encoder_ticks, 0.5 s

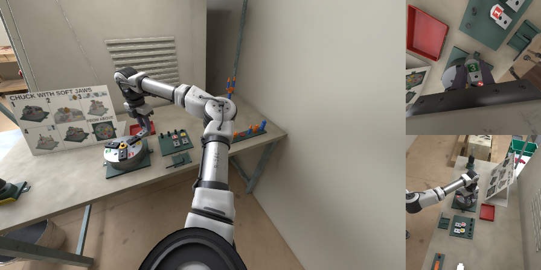R joints 25 104 -85 82 -77 97 -86, 789 173 149, 1 0 -100, -58 -81 -1, 30. Torso joints 609. Base. Camera 253 -13 547, 73 -12 -67, -16 -99 0
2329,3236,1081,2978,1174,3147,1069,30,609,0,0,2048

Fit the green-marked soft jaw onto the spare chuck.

2206,3276,1039,2936,1219,3121,1670,0,609,0,0,2048
